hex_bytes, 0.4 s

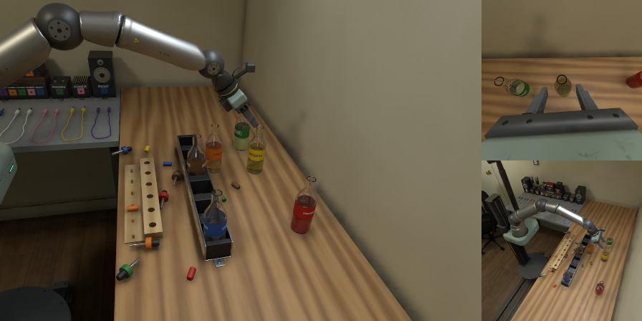R 69 451 969, 57 79 22, 36 0 -93, 56. Base. Camera 655, 5 53 85, 100 -9 0

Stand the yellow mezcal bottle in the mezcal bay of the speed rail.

7ED8079C18008008007DA800800800
